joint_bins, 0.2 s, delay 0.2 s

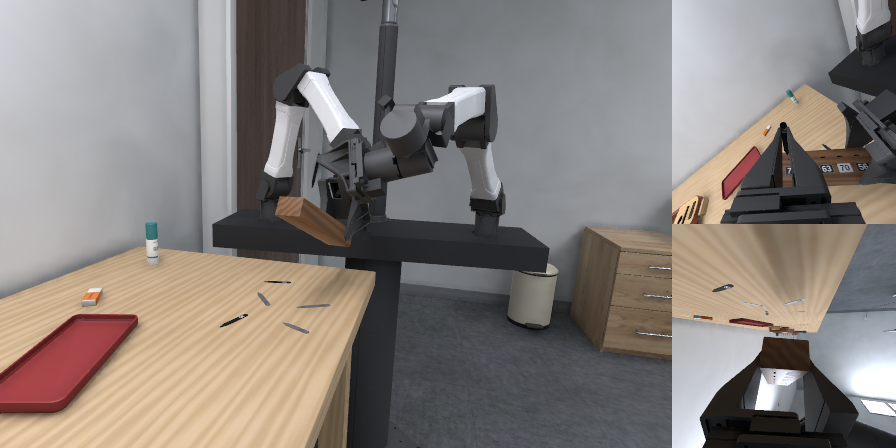R joints 53 15 121 10 152 58, 397 -71 110, 86 -32 -39, 38 92 8, 52. L joints 27 48 56 40 21 98, 452 -94 265, -23 -93 -29, -81 35 -48, 8. Camera 1253 27 315, -97 -11 -21, -12 99 4

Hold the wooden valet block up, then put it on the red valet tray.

128 128 128 128 128 128 141 128 128 128 127 128 128 0
